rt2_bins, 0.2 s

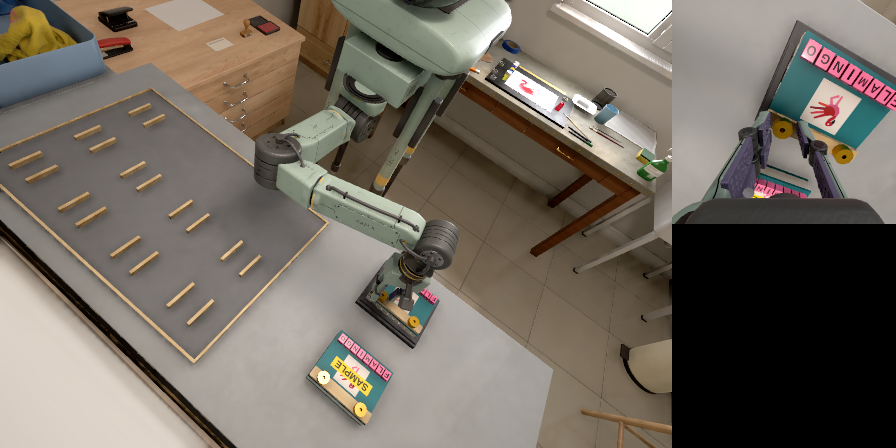R 567 357 856, 0 0 -100, -41 91 0, 33. Base. Camera 990 278 1554, -58 -14 -80, -56 79 26

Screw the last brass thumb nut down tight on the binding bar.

0 127 128 128 128 128 220 196 128 128 128
